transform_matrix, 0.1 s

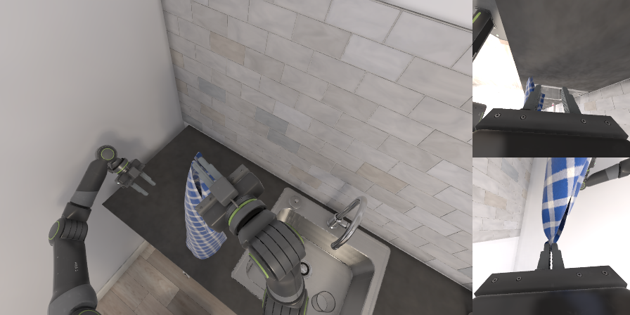R 496 153 862, 31 93 -18, -92 24 -31, 4. L 516 487 349, 12 -70 -71, 99 17 0, 40. Camera 313 -25 1267, 49 28 -83, 56 -83 6
right matrix: 0.250 -0.918 0.309 0.496 -0.261 0.244 0.934 0.153 -0.932 -0.314 -0.179 0.862; gripper: 0.004
left matrix: -0.124 0.985 0.118 0.516 0.696 0.171 -0.697 0.487 -0.707 -0.004 -0.707 0.349; gripper: 0.040

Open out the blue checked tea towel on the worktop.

right matrix: 0.110 -0.945 0.309 0.498 -0.218 0.281 0.935 0.149 -0.970 -0.170 -0.175 0.862; gripper: 0.006
left matrix: -0.124 0.985 0.118 0.516 0.697 0.171 -0.697 0.488 -0.707 -0.004 -0.708 0.349
